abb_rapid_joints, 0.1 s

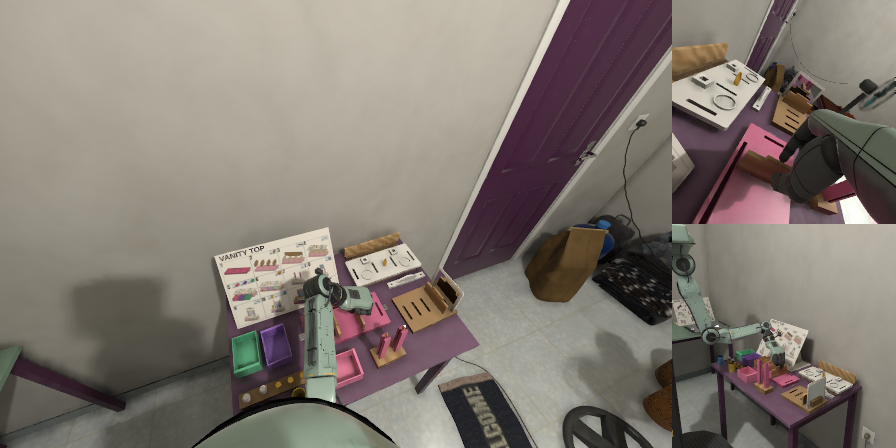R joints 19 10 89 -41 -91 79, 499 -291 85, 0 -8 -100, -20 -98 8, 9, tips 19 36 148, 21 76 149, 8 52 86, -13 49 77. Torso joints 730. Base. Head -23 43. Camera 106 -33 955, 67 -29 -69, -40 -92 0
MoveAbsJ [19.3,9.9,88.6,-41.0,-90.7,78.9], vmax, fine, tool0;
g_MoveTo 9.1;
Set_thumb [19.3,36.0,148.0];
Set_index [20.9,76.3,148.7];
Set_middle [8.2,52.1,85.8];
Set_ring [-13.2,48.7,76.6];
Set_torso [730.3];
Set_base [0.0,0.0,0.0];
Set_head [-23.4,43.5];

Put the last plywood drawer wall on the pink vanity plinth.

MoveAbsJ [19.3,10.0,88.5,-41.0,-90.6,79.0], vmax, fine, tool0;
Set_thumb [19.3,36.4,148.5];
Set_index [20.6,76.2,149.6];
Set_middle [8.2,52.5,88.9];
Set_ring [-13.2,48.7,79.6];
Set_base [0.2,0.0,0.0];
Set_head [-23.4,43.6];
